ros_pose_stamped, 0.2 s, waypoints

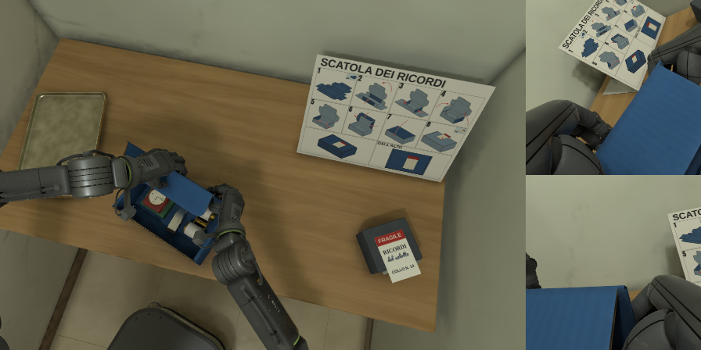R 603 -5 957, 17 81 -56, 98 -9 17, 2, tips 11 23 104, 16 38 104, 4 38 104, -10 40 101, -23 40 92. L 573 76 1005, 5 -3 -100, -91 41 -5, 32, tips 14 -23 103, 18 -70 105, 3 -65 105, -10 -64 102, -23 -65 91. Base. Camera 446 -238 1769, 29 17 -94, 48 -88 -1
right_pose: {position: {x: 0.6033, y: -0.0047, z: 0.9573}, orientation: {x: -0.625, y: -0.623, z: -0.394, w: 0.257}}
right_gripper: {position: 0.0020}
right_thumb: {thumb_x: 0.0113, thumb_y: 0.0232, thumb_z: 0.1043}
right_index: {index_x: 0.0161, index_y: 0.0377, index_z: 0.1039}
right_middle: {middle_x: 0.0037, middle_y: 0.0377, middle_z: 0.1040}
right_ring: {ring_x: -0.0102, ring_y: 0.0395, ring_z: 0.1006}
right_little: {little_x: -0.0232, little_y: 0.0396, little_z: 0.0916}
left_pose: {position: {x: 0.5728, y: 0.0762, z: 1.0046}, orientation: {x: -0.544, y: 0.838, z: -0.023, w: 0.012}}
left_gripper: {position: 0.0316}
left_thumb: {thumb_x: 0.0144, thumb_y: -0.0233, thumb_z: 0.1033}
left_index: {index_x: 0.0178, index_y: -0.0697, index_z: 0.1053}
left_middle: {middle_x: 0.0029, middle_y: -0.0652, middle_z: 0.1053}
left_ring: {ring_x: -0.0104, ring_y: -0.0635, ring_z: 0.1021}
left_little: {little_x: -0.0228, little_y: -0.0647, little_z: 0.0915}
base: {forward: 0.0000, left: 0.0000, turn_left: 0.000}

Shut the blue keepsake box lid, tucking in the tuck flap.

right_pose: {position: {x: 0.6056, y: -0.0051, z: 0.9577}, orientation: {x: -0.627, y: -0.621, z: -0.394, w: 0.256}}
right_gripper: {position: 0.0000}
right_thumb: {thumb_x: 0.0172, thumb_y: 0.0575, thumb_z: 0.0883}
right_index: {index_x: 0.0164, index_y: 0.0279, index_z: 0.0993}
right_middle: {middle_x: 0.0055, middle_y: 0.0205, middle_z: 0.0906}
right_ring: {ring_x: -0.0099, ring_y: 0.0380, ring_z: 0.0998}
right_little: {little_x: -0.0255, little_y: 0.0373, little_z: 0.0910}
left_pose: {position: {x: 0.5718, y: 0.0760, z: 1.0059}, orientation: {x: -0.544, y: 0.839, z: -0.024, w: 0.012}}
left_gripper: {position: 0.0326}
left_thumb: {thumb_x: 0.0124, thumb_y: -0.0173, thumb_z: 0.1043}
left_index: {index_x: 0.0177, index_y: -0.0629, index_z: 0.1052}
left_middle: {middle_x: 0.0030, middle_y: -0.0627, middle_z: 0.1048}
left_ring: {ring_x: -0.0104, ring_y: -0.0602, ring_z: 0.1020}
left_little: {little_x: -0.0228, little_y: -0.0617, little_z: 0.0914}
base: {forward: -0.0001, left: 0.0001, turn_left: 0.000}
